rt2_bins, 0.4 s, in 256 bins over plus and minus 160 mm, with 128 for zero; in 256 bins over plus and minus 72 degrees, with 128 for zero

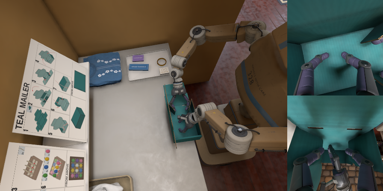R 438 -69 846, 1 77 -64, -100 2 1, 57, tips 0 -38 146, 0 36 147. L 463 30 819, 39 -10 -92, -21 -98 2, 33, tips 0 25 146, 0 -24 146. Base. Camera 648 360 1942, 1 -46 -89, -99 14 -9

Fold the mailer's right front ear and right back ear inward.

0 128 150 128 128 127 128 135 128 128 128 128 128 128 128 128 128 128 128 128 137 128 129 128 128 126 128 128 128 128
